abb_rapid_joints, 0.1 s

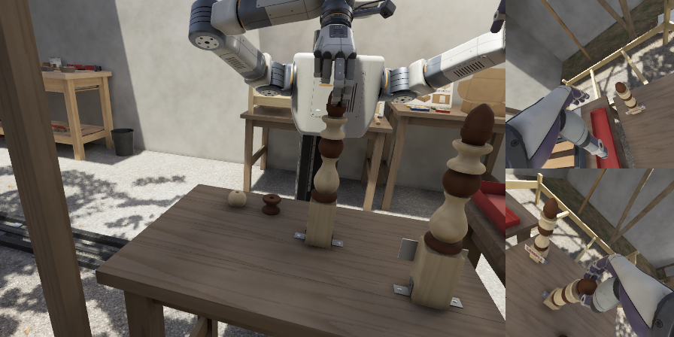R joints 118 31 -90 103 82 -90 75, 545 -77 1056, -1 2 -100, 100 -8 -1, 28, tips 17 25 124, 24 68 125, 6 69 125, -10 43 56, -22 42 51. L joints 122 36 -78 78 84 -98 42, 589 195 1196, 0 0 -100, -100 0 0, 96, tips 15 12 123, 21 -106 124, 4 -106 125, -13 -107 122, -28 -104 102. Torso joints 550. Base. Camera 1185 -204 1131, -93 -6 -35, -8 100 4
T_ROB_R: MoveAbsJ [118.2,31.3,-89.6,102.5,81.8,-89.6,75.4], vmax, fine, tool0;
T_ROB_R: g_MoveTo 28.4;
T_ROB_R: Set_thumb [16.5,25.3,124.2];
T_ROB_R: Set_index [24.3,67.9,125.3];
T_ROB_R: Set_middle [6.4,69.4,124.8];
T_ROB_R: Set_ring [-10.0,43.3,55.7];
T_ROB_R: Set_little [-21.8,41.8,51.0];
T_ROB_L: MoveAbsJ [122.1,35.6,-77.8,78.4,84.2,-98.3,42.0], vmax, fine, tool0;
T_ROB_L: g_MoveTo 96.0;
T_ROB_L: Set_thumb [15.1,12.0,123.1];
T_ROB_L: Set_index [21.1,-105.6,124.2];
T_ROB_L: Set_middle [4.0,-106.2,125.3];
T_ROB_L: Set_ring [-12.5,-106.9,121.5];
T_ROB_L: Set_little [-28.1,-104.4,102.2];
Set_torso [549.9];
Set_base [0.0,0.0,0.0];

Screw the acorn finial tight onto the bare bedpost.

T_ROB_R: MoveAbsJ [120.3,25.3,-92.2,99.1,82.0,-100.4,93.6], vmax, fine, tool0;
T_ROB_R: g_MoveTo 14.5;
T_ROB_R: Set_thumb [16.5,27.3,124.2];
T_ROB_R: Set_index [24.3,66.9,125.3];
T_ROB_R: Set_middle [6.4,68.4,124.8];
T_ROB_R: Set_ring [-10.1,43.6,55.4];
T_ROB_R: Set_little [-21.2,41.1,51.2];
T_ROB_L: MoveAbsJ [122.1,35.5,-77.8,78.5,84.2,-98.4,42.2], vmax, fine, tool0;
Set_base [0.0,-0.1,0.0];
